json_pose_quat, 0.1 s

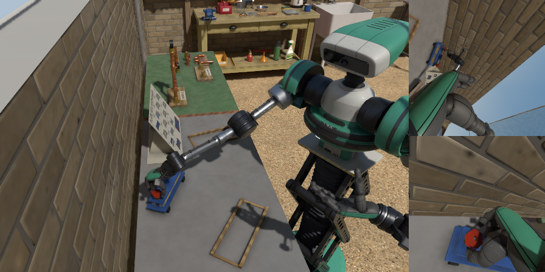R 654 -366 103, 0 0 -100, 42 -91 0, 29, tips 15 16 124, 15 77 125, 6 44 74, -10 40 66, -21 39 59. L 394 210 448, 8 -64 77, -62 57 54, 96, tips 15 12 123, 21 -106 124, 4 -106 125, -13 -107 122, -28 -104 102. Base. Camera 1022 481 1028, -48 -66 -58, -80 60 -2
{"right": {"position": [0.654, -0.366, 0.103], "rotation": [0.002, 0.977, 0.213, -0.001], "gripper": 0.029, "thumb": [0.015, 0.016, 0.124], "index": [0.015, 0.077, 0.125], "middle": [0.006, 0.044, 0.074], "ring": [-0.010, 0.040, 0.066], "little": [-0.021, 0.039, 0.059]}, "left": {"position": [0.394, 0.210, 0.448], "rotation": [0.883, 0.334, -0.074, 0.322], "gripper": 0.096, "thumb": [0.015, 0.012, 0.123], "index": [0.021, -0.106, 0.124], "middle": [0.004, -0.106, 0.125], "ring": [-0.013, -0.107, 0.122], "little": [-0.028, -0.104, 0.102]}, "base": [0.000, 0.000, 0.000]}

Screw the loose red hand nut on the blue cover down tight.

{"right": {"rotation": [0.000, 0.959, 0.283, -0.001], "index": [0.016, 0.078, 0.125], "little": [-0.021, 0.039, 0.060]}}
